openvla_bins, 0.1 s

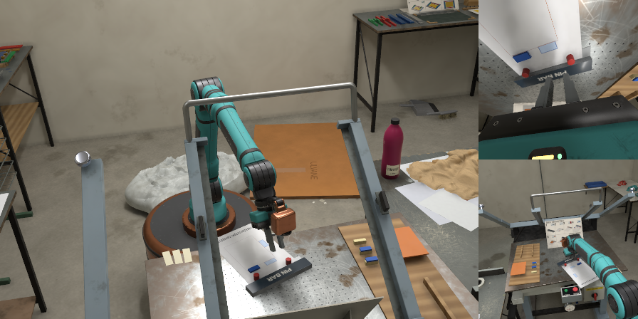R 115 264 1570, 24 96 13, 89 -27 37, 21. Base. Camera 1090, -6 -87 -49

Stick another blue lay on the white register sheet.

150 124 131 129 134 132 67 128 128 128
